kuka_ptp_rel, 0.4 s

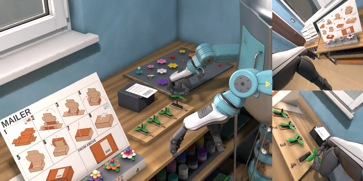R joints -23 13 -6 130 -16 -71 44, 311 -283 60, 0 0 -100, 88 -47 0, 0, tips 18 35 106, 19 55 108, 6 44 65. L joints 39 98 -42 129 68 -47 37, 408 387 293, 0 1 -100, -99 12 0, 96, tips 15 12 123, 21 -106 124, 4 -106 125. Torso joints 332. Base. Camera 654 1257 971, -9 -87 -49, -99 13 -4

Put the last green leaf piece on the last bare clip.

R: PTP_REL {A1 0.45, A2 -0.59, A3 -0.42, A4 -0.21, A5 -0.78, A6 -0.41, A7 0.06}
